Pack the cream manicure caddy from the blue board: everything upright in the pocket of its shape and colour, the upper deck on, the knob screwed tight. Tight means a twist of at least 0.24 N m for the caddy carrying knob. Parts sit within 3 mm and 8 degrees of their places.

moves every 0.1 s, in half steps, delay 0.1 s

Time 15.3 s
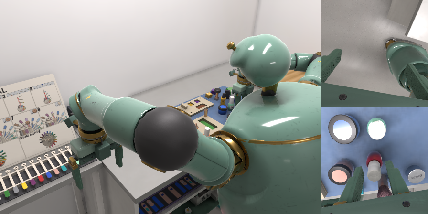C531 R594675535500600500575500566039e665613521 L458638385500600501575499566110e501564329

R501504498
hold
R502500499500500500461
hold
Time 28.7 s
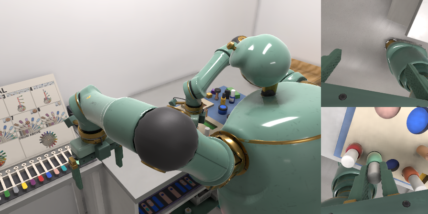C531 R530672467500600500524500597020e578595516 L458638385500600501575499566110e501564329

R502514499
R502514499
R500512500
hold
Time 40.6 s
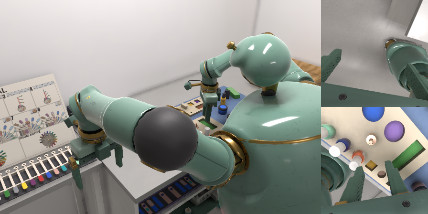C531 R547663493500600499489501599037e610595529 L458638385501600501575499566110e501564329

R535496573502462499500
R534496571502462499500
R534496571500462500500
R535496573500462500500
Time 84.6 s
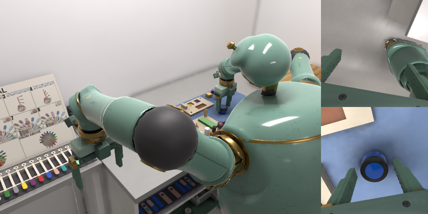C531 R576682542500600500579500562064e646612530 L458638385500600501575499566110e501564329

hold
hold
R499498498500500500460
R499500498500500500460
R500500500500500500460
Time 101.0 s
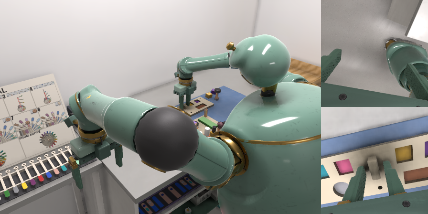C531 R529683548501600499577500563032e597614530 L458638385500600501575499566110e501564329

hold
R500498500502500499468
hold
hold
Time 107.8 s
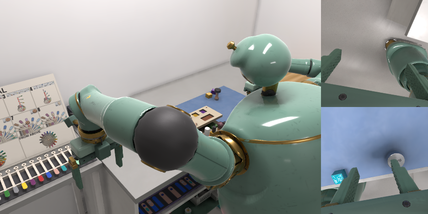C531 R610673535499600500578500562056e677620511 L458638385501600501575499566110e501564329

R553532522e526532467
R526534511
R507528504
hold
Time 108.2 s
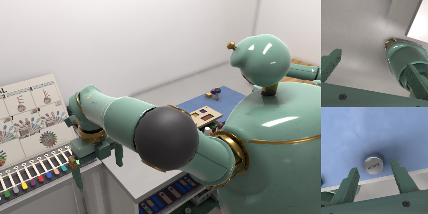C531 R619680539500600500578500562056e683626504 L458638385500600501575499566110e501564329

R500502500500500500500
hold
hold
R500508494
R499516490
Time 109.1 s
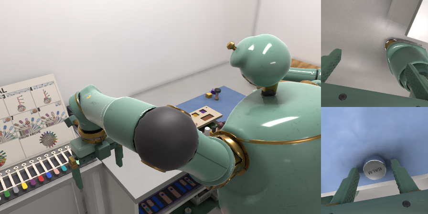C531 R619685537500600500578500562056e683627504 L458638385500600501575499566110e501564329

R500500500
R500500500500500500460
R500500500500500500460
R500498500500500500464
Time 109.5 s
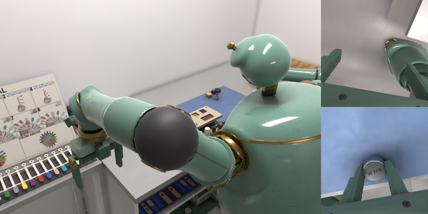C531 R619686537500600500578500562036e683627504 L458638385500600501575499566110e501564329

hold
R498490499
R494476495
R476462489
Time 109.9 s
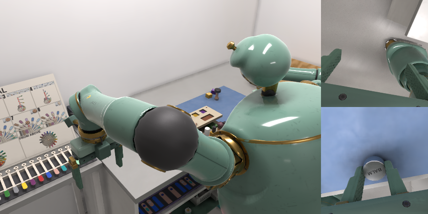C531 R619684537500600500578500562036e683626504 L458638385500600501575499566110e501564329

R448456480
R424456469
R409458463
R404462458
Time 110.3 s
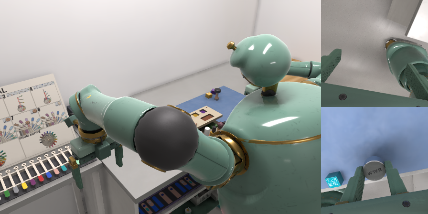C531 R609677533501600501578499562036e678621510 L458638385500600501575499566110e501564329

R403464456
R402468452
R401470451
R401474451
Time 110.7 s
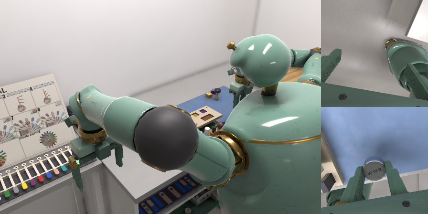C531 R587669523501600500578499562036e661609523 L458638385500600501575499566110e501564329

R401474449e394444528
R402476446
R402476446
R403478444
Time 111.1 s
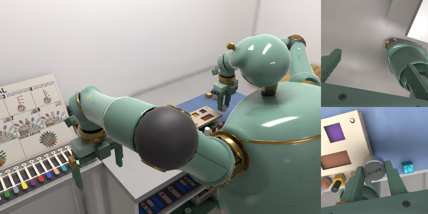C531 R569664513501600500578499562036e638598529 L458638385500600500575499566110e501564329

R403478442
R405480441
R405482441
R404486439
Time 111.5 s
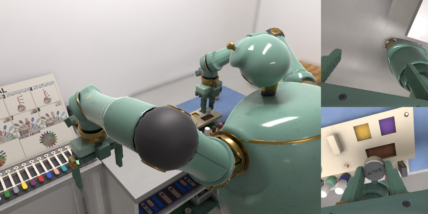C531 R546660499501600500578499562036e614590528 L458638385500600501575499566110e501564329

R406490437
R410494437
R417502441
R436514455
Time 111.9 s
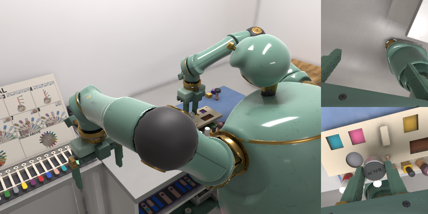C531 R527658486501600500578499562036e592587520 L458638385500600501575499566110e501564329

R461528474
R483532491
R496532499
R501522502
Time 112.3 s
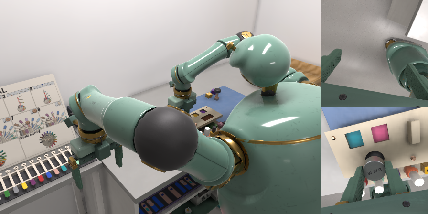C531 R520663481501600499578500562036e581590515 L458638385500600501575499566110e501564329

R500512500
R500502500
hold
hold
hold
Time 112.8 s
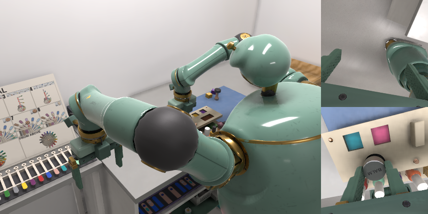C531 R520666481500600499578500562036e581592516 L458638385500600501575499566110e501564329

R502504499
R502510501
R502512501
R502510499
R502512499
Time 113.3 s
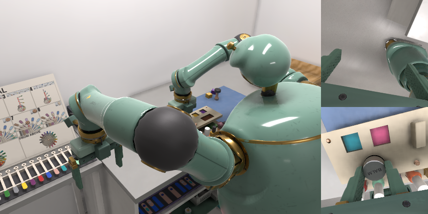C531 R520668481500600499578500562036e580593516 L458638385500600501575499566110e501564329

R502514499
hold
hold
hold
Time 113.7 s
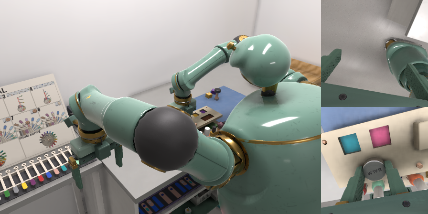C531 R520671481500600499578500562036e580594517 L458638385500600501575499566110e501564329

R499498498500500500512
R500500500
hold
hold
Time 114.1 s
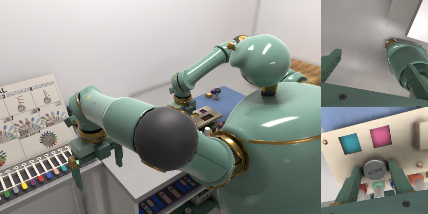C531 R520671481500600499578500562048e580594517 L458638385500600501575499566110e501564329

R502496499
R502484499
R500472500500498500500
R495474506500488500500
R491482511500478500500
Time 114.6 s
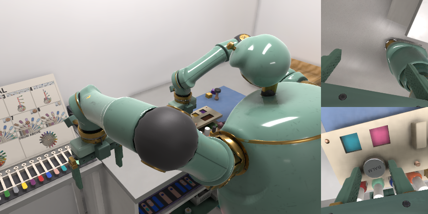C531 R520668481500600499578500563048e581592516 L458638385500600501575499566110e501564329

R486490515500470500500
R484494517500466500500
R485496519500464500500
R485496519501464502500
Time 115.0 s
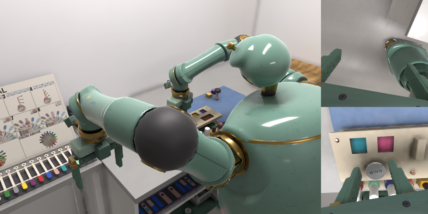C531 R518665484500600499564500577048e580594517 L458638385500600501575499566110e501564329

R485498519501462502500
R483500520500462500500
R482502518500464500500
R482502518502464499500
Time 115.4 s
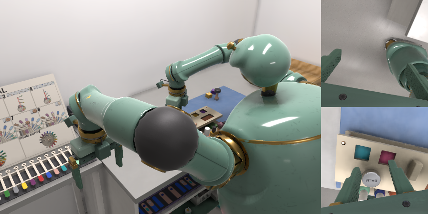C531 R515665488500600499544501590048e580599518 L458638385500600501575499566110e501564329

R485502519502464499500
R485502519501464502500
R485502519501464502500
R483502520500462500500
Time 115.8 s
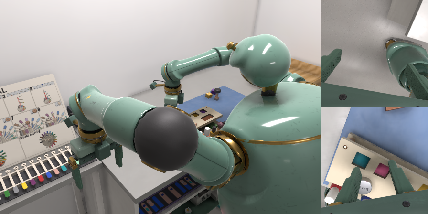C531 R511665492500600500518500598048e578603518 L458638385500600501575499566110e501564329

R483504520500462500500
R483504520501464502500
R485504519502464501500
R484504517502464499500
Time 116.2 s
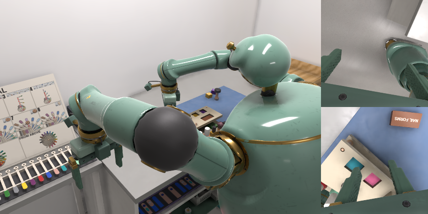C531 R507666497500600499487501599048e576608518 L458638385500600501575499566110e501564329

R484506517502464499500
R482506518501464502500
R483506520501462502500
R483506520500462500500
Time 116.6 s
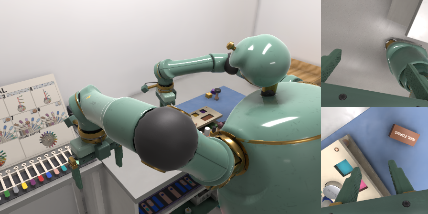C531 R503668501500600500461500592048e574612517 L458638385500600501575499566110e501564329

R485506519502464499500
R484506517501464502500
R485508519501464502500
R483508520500464500500
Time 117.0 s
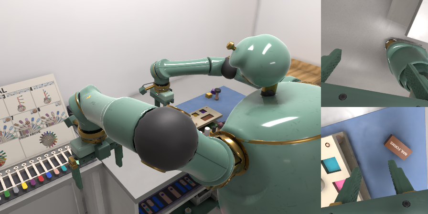C531 R500669505500600500441500580048e571616515 L458638385500600501575499566110e501564329

R483508520502462499500
R484508517502462501500
R484510517502464501500
R485510519500464500500
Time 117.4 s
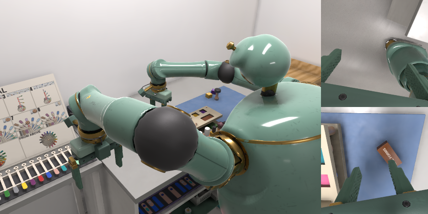C531 R496671509500600500419500558048e568620513 L458638385500600501575499566110e501564329

R483512520500464500500
R484516517500464500500
R486516515502468501500
R487518512502474501500
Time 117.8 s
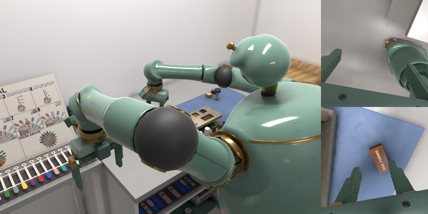C531 R493674513500600500408500538048e565623509 L458638385500600501575499566110e501564329

R492526509501484502500
R497530503
R501520502500498500500
hold
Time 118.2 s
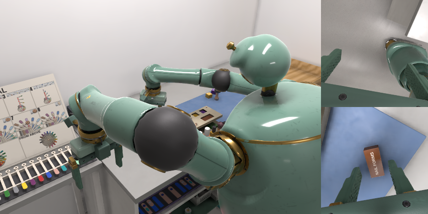C531 R490680515499600500403499523048e563626506 L458638385500600501575499566110e501564329

hold
hold
hold
R500510500
R500520500500502500500
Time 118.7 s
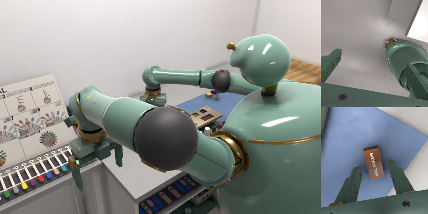C531 R490681515499600500402499522048e563627506 L458638385500600501575499566110e501564329

R499524498
R501522498
R501514498
hold
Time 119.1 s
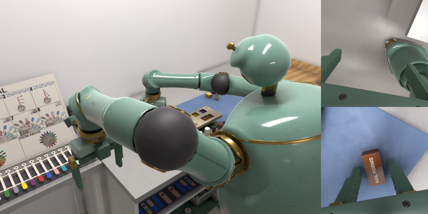C531 R490685515500600500403500523048e562629505 L458638385500600501575499566110e501564329

R500498500
R500498500502500501460
R500498500502500501460
R502498499500500500460
hold
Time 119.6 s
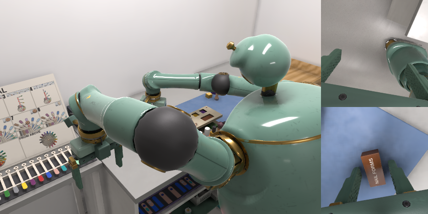C531 R490686515499600501403499523048e563629506 L458638385500600501575499566110e501564329

hold
R500498500500500500472
R500496500
R502480499
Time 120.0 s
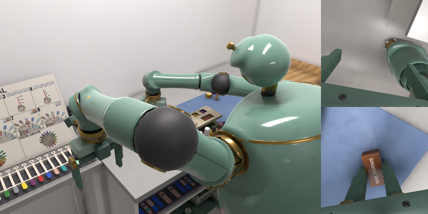C531 R490686515499600500403499523027e563629506 L458638385500600501575499566110e501564329

R508460498500502500500
R528436496500510500500
R550424491500516500500
R572426489500522500500e565454564
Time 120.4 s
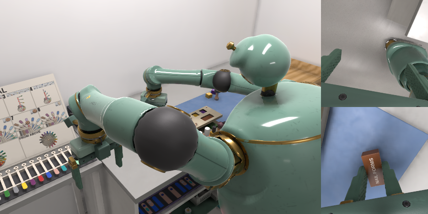C531 R491680515499600501403499524027e565626509 L458638385500600501575499566110e501564329

R587438484498528499500
R599450482498532499500
R605460481497532497500
R609468479497534497500
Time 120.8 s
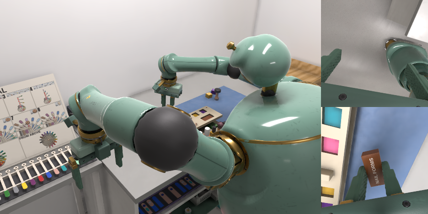C531 R509664512498600502410497543027e582617523 L458638385501600501575499566110e501564329

R609474479497534497500
R609480481498534499500
R609488481498536499500
R603498481497534497500
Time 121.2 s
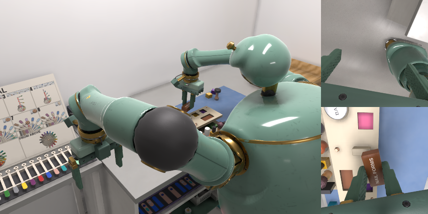C531 R531659508498600502423497564027e601610530 L458638385501600501575499566110e501564329

R589508483497528497500
R560522490499518498500
R530532495499510498500
R510534497
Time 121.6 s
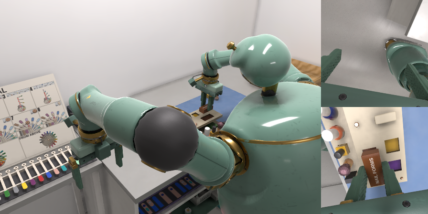C531 R549660505498600501437498578027e617608533 L458638385500600501575499566110e501564329

R504530499
R502518499
hold
hold
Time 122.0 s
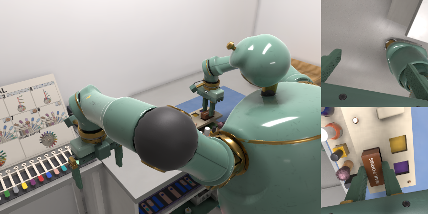C531 R551666505499600501438499579027e618611533 L458638385500600501575499566110e501564329

R500504500
R501510502
R501512502500498500500
R501512502
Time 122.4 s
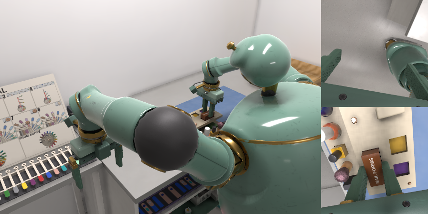C531 R551668505499600501438499579027e618612533 L458638385500600501575499566110e501564329

R500512500
R502512499
hold
R502502499
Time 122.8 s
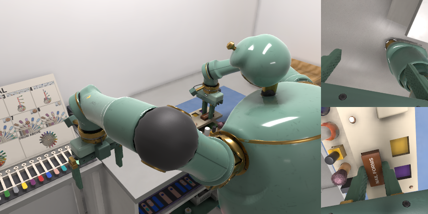C531 R551670506499600501438499578027e618614534 L458638385500600501575499566110e501564329

hold
hold
R500502500500500500511
hold
hold
